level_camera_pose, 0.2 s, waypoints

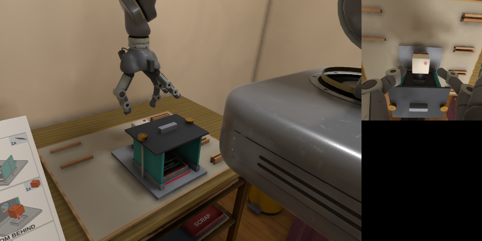R -104 323 730, 2 100 0, 75 -2 66, 71, tips 0 -48 175, 30 125 157, 0 46 178, -30 125 157. Base. Camera 504, 3 45 89, 100 -7 0
R474581433502600500575498566071t500500500i500500500m500500500r500500500 B500500500

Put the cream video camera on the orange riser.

R473573434503600500575498566071t500499500
